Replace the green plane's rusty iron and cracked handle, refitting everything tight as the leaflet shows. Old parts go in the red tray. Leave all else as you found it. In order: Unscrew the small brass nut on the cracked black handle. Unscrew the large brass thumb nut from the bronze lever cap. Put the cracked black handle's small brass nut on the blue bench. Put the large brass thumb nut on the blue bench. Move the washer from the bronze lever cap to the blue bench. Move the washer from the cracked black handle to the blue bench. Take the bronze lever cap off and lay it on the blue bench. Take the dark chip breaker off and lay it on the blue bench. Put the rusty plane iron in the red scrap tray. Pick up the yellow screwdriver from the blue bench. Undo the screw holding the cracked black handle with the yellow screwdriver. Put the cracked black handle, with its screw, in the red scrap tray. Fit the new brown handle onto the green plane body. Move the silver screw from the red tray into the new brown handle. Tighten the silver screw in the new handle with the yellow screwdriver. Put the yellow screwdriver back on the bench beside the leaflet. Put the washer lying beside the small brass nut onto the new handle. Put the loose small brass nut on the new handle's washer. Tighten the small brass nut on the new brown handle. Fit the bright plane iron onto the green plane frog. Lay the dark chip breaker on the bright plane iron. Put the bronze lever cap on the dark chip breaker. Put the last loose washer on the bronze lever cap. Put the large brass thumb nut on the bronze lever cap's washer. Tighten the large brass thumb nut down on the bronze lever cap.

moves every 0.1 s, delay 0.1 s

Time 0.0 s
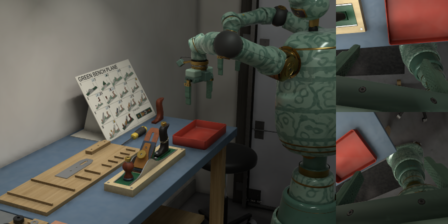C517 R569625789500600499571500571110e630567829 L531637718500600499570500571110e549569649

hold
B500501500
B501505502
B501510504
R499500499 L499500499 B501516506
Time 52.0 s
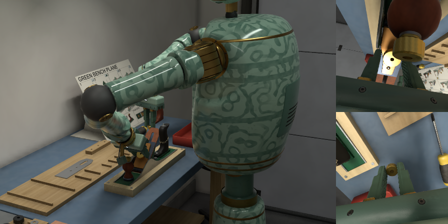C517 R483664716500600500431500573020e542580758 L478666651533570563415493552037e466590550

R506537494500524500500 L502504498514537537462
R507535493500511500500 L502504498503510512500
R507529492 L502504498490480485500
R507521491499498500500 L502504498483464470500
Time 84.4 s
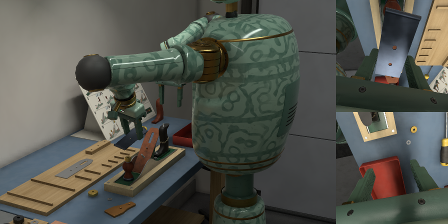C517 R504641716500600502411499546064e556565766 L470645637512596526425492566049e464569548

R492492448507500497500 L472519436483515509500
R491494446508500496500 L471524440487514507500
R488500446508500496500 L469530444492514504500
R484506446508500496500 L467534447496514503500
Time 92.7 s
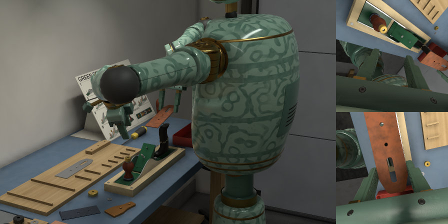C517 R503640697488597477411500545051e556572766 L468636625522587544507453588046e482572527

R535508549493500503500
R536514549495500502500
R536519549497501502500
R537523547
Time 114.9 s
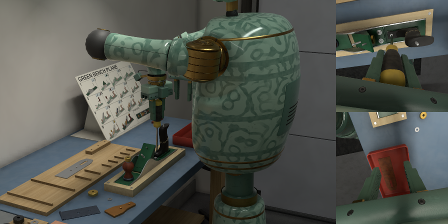C517 R516636720500600500411500546042e573575771 L490641676499600500568500574029e461561615

L503503502500441500500
L503503501500458500500
hold
L504503501500496500500
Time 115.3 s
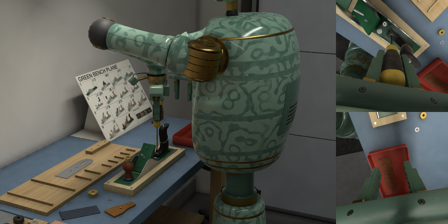C517 R516636720500600500411500546042e573575771 L490641677499600500498500600029e463554617

hold
L504502501
L503498501501498500500
L503493501
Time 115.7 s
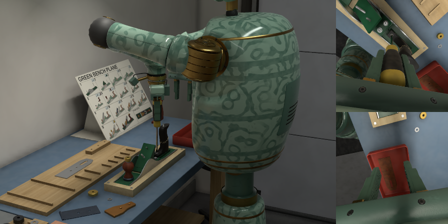C517 R516636720500600500411500546042e573575771 L490641677499600500494500600029e464553618

L503492501500516500500
L504495500500540501500
L504499499500555501500
L503500499501560501500e490539491
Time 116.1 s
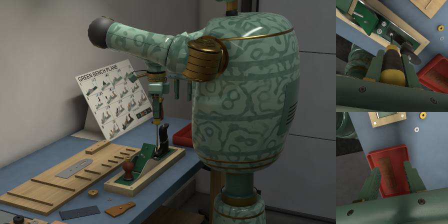C517 R516636721499600500411500546042e573575771 L490639677500600500519500598029e463554616

L503501499500560501500
L502501500500560501500
L502500501500560501500
L503500500500560501500
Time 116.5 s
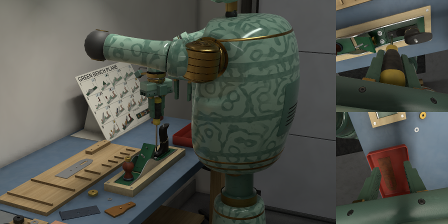C517 R516636721499600500411500546042e573575771 L490639677500600500587500550029e460563614

L503500500500559501500
L502500500501560501500
L502500501501560501500e499535494
L502500501500560501500
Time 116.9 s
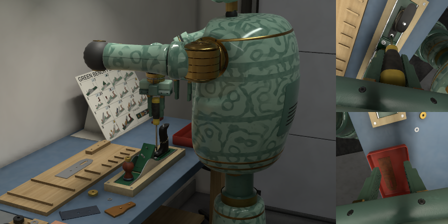C517 R516636721500600500411500546042e573575771 L490639676500600500594500466029e459571612

L503500501500560501500
L503500501500560501500
L503499501501560501500
L502499502501560501500e504530498
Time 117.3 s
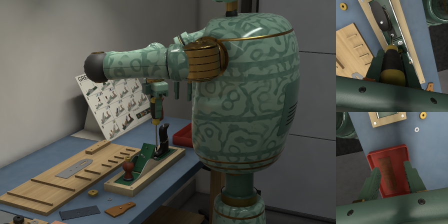C517 R516636721500600500411500546042e573575771 L489639676500600500535500406029e459579611

L503500502501560501500
L503500502500560501500
L503499502501560502500e507529501
L504499502501560501500
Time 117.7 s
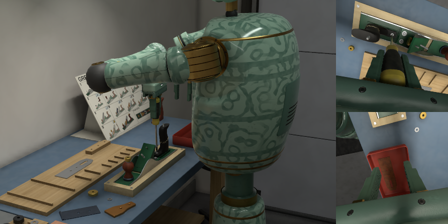C517 R516636721500600500411500546042e573575771 L489639677500600500452500412029e460586611

L504499501501560501500
L503499502500558501500e510528502
L503504502500541501500
L504509501
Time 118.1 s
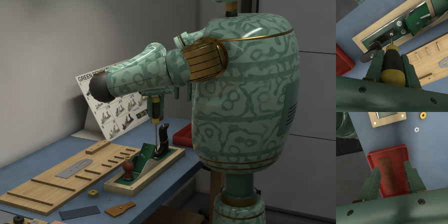C517 R516636721500600500411500546042e573575771 L489639677500600500402500479029e462594611

L503508501501484501500
L502503501501458500500
L502502501500443500500e498496500
L502502501500439500500
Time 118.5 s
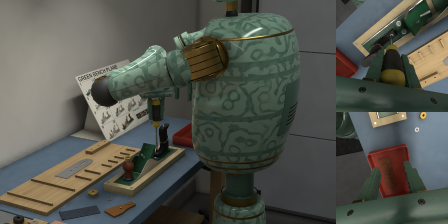C517 R516636720499600500411500546042e573575771 L490641677500600500405500468029e463596610

L503502501500439500500
L503502501500440500500
L503502501500440500500e499495501
L503502501500439500500
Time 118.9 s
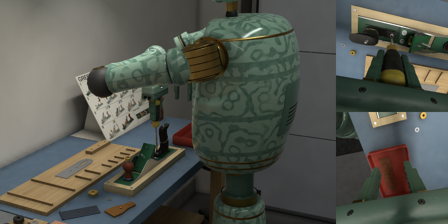C517 R516636720500600500411500546042e573575771 L489641676500600500462500407029e460588610

L504502501500439500500
L504502501500439500500e500496501
L504502501500439500500
L504502502501439500500
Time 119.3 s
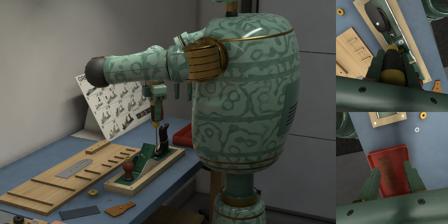C517 R516636720500600500411500546042e573575771 L489641676500600499545500411029e459581611

L505502502501439500500
L504502502500440500500
L504502503500439500500e501498503
L504502503500439500500
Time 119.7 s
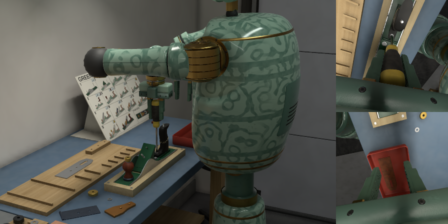C517 R516636720500600500411500546042e573575771 L490641676500600499597500475029e459573612

L504502502501439501500
L504502502501439501500
L504502503500439501500
L503502503500439500500e502499505
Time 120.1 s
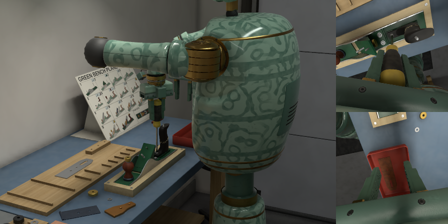C517 R516636720500600500411500546042e573575771 L490641676500600500582500557029e460566614

L503503503500439500500
L503503502501441501500
L503503502501459501500
L503503502501481501500
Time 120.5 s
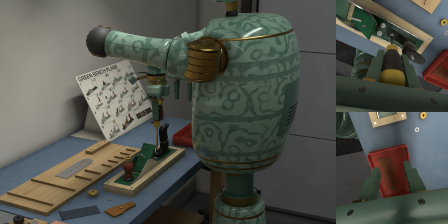C517 R516636720500600500411500546042e573575771 L490641677500600499511501599029e462559616

hold
hold
L503497501501497500500
L503492500501499501500
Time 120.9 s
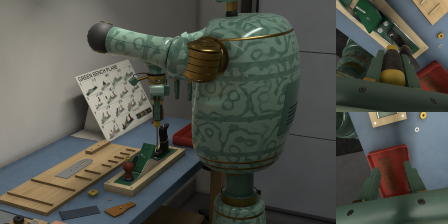C517 R516636720500600500411500546042e573575771 L490641677500600499495501600029e462557617

L503492500501520501500
L504496500500544501500
L504500499500557501500e492536493
L503500500500559501500e493538493
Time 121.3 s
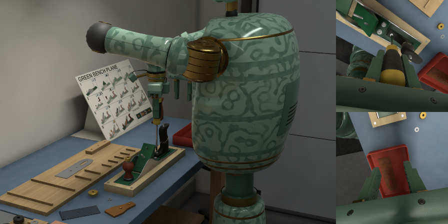C517 R516636721500600500411500546042e573575771 L490639677499600500523500597029e461557615

L502500500500560501500
L502500500500560501500
L502500500500560501500
L502500500500560501500
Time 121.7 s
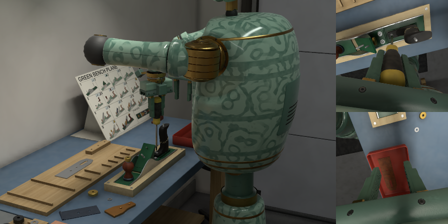C517 R516636721500600500411500546042e573575771 L490639676500600500589500546029e460567613

L502500501500560501500e499533496
L502500501500560501500
L502500501500560501500
L503500502501560501500
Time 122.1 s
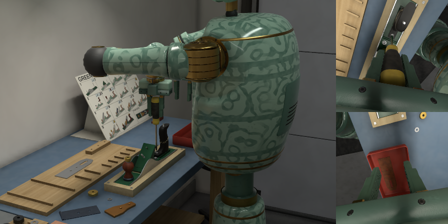C517 R516636721500600500411500546042e573575771 L489639676500600500593500463029e459575612

L503500502501560501500
L503500502500560501500e504531499
L503499502500560501500
L503499502501560501500
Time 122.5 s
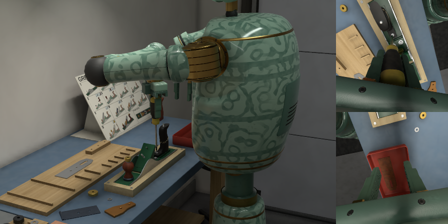C517 R516636721500600500411500546042e573575771 L489639677500600500532500405029e459582611

L503499502501560501500
L503499502501560501500e508530501
L504499502500560501500
L504500502500560501500
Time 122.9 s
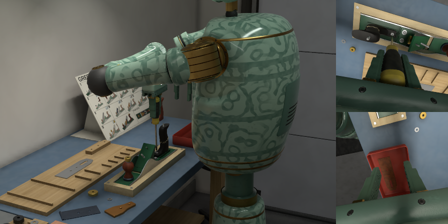C517 R516636721500600500411500546042e573575771 L489639677500600500448500415029e461590611

L504499502501560501500e511529503
L504499502501556501500e512531502
L504504501501536501500
L503509501501510501500
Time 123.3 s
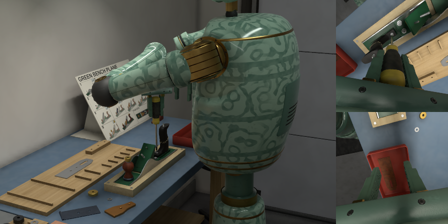C517 R516636721500600500411500546042e573575771 L490639677500600500402500482029e464598611

L503507501500478501500
L502502501500454500500
L501501501500442500500e498494500
L502501501500440500500
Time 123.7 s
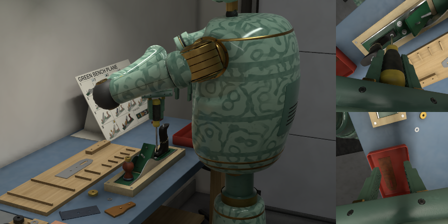C517 R516636720499600500411500546042e573575771 L490641677500600500407500463029e464598611

L502501501500439500500
L503501501500439500500e498493501
L503501501500439500500
L503501501500439500500
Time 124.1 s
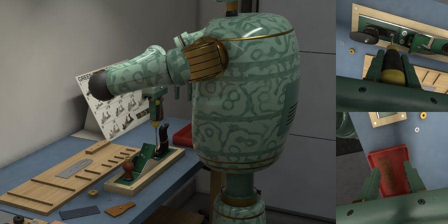C517 R516636720500600500411500546042e573575771 L489641677500600500466500406029e461591610

L503501501500439500500e499495501
L504501501500439500500
L504502501500439500500
L504502501501439500500
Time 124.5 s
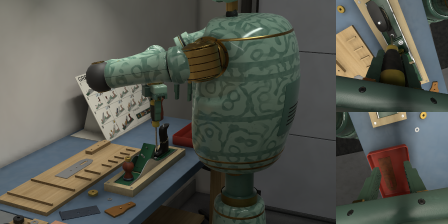C517 R516636720500600500411500546042e573575771 L489641676500600499549499413029e460584611

L504502501500439501500e500495502
L504502502500440500500e500497501
L504502502500439500500e500497501
L504502502500439501500
